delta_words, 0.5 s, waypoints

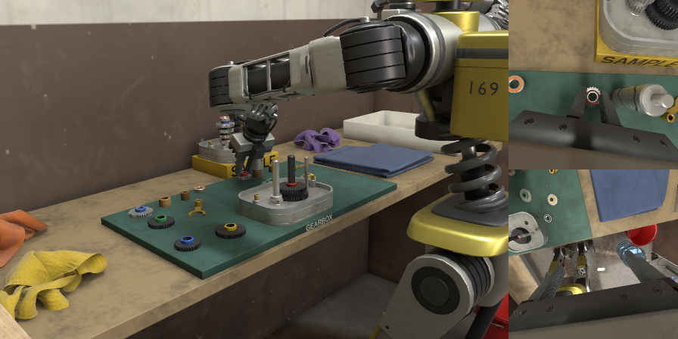R 363 89 1241, 0 100 0, 72 0 70, 110. L -42 376 1284, -27 87 42, 84 0 54, 24. Base. Camera 1228, -1 28 96, 100 3 0

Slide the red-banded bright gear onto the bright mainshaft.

R right 0 L right 49 up 103 near 159 ccw 20 close 24 B500500500
